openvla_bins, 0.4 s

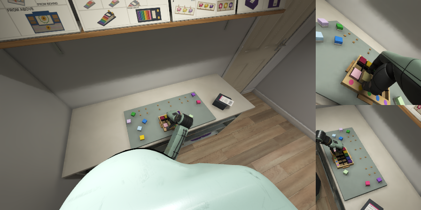R 100 141 847, 1 60 80, -31 -76 57, 14, tips 20 33 148, 21 79 150, 8 54 76, -13 52 67. Base. Camera 826, 0 -61 -79

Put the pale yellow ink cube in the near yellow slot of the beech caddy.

128 132 134 128 128 128 0 127 120 130 127 136 130 128 128 128 128 128 128 128 128 128
